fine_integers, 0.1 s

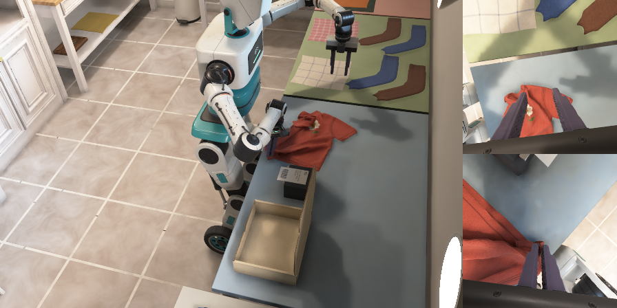R 243 -172 36, -14 0 -99, -85 -52 12, 8. L 463 218 233, 0 0 -100, 100 2 0, 49. Base. Camera 642 -1583 1452, -27 67 -69, 95 32 -7
24287,-17199,3587,26674,-15078,-1826,763,46250,21758,23326,-21987,-22422,9,4944,0,0,0

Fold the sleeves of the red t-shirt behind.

24180,-17236,3696,26678,-15065,-1824,3011,46247,21731,23344,-21987,-22421,9,4944,0,-8,-2
